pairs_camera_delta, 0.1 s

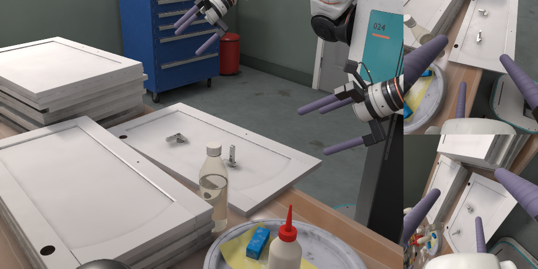R -54 -314 1326, -74 68 1, -37 -42 83, 116. L 259 -23 918, -72 33 61, 40 -52 75, 111. Camera 610, -1 -89 -45

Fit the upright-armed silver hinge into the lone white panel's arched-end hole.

R: position x=-1 y=+2 z=+1 rotation rx=-0.1 ry=+0.0 rz=-0.1 | L: position x=-18 y=+3 z=+24 rotation rx=-2.6 ry=-0.2 rz=-1.8 grip=-5
